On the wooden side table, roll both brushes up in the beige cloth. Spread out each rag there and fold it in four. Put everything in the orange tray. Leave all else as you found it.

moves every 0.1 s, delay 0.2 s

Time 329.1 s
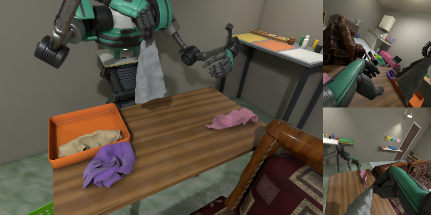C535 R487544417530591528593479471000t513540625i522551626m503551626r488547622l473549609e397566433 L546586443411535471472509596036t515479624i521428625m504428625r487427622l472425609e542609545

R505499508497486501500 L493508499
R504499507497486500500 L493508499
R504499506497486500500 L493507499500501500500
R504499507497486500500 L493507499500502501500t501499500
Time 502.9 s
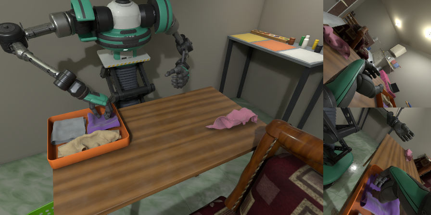C535 R432634426499600499592501540013t515533624i521561625m504561625r487561622l472563609e345560456 L508599450426491433433500574026t515474624i521433625m504433625r487432621l472431609e537607584

R500501500
R500501500t500497500i500503500m500503500r500503500l500503500
R499501499
R498501499t500495500i500505500m500505500r500505500l500505500
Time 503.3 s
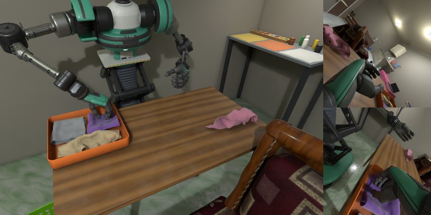C535 R432635426499600499592501540013t515533624i521561625m504561625r487561622l472563609e345560455 L508599450426491433433500574026t515474624i521433625m504433625r487432621l472431609e537607584

R497501499t500495501i500505501r500503500
R497501499t500493501i500508501m500504501r500504500l501505500
R497501499t500493501i500507501r500503500
R497501499t500491500i500509500m500505500r500505500l500505500
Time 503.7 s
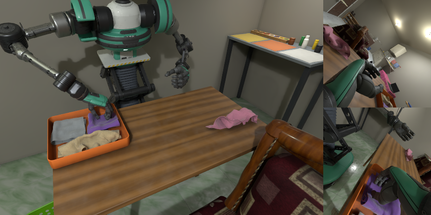C535 R432635425499600499592501540021t515529624i521565625m504566625r487566622l472568609e345560456 L508599450426491433433500574026t515474624i521433625m504433625r487432621l472431609e537607584

R496501498t500491500i500509500
R496501498t500491500i500510500m500505499r500504500l500503500
R496501499t500490500i501509500m500504500r500503500l500503500
R497501499t501488500i501510500m500505500r500505500l500505500
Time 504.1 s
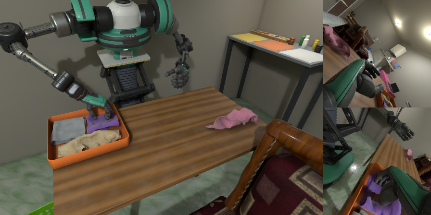C535 R430635425499600499592501540032t515523624i521571625m504570625r487571622l472573609e345560456 L508599450426491433433500574026t515474624i521433625m504433625r487432621l472431609e537607584

R497501499i501508500
R496501498t501489500i500508500m500505500r500505500l500505500
R496501498
R497500499t500492500i500507500m500505500r500505500l500505500
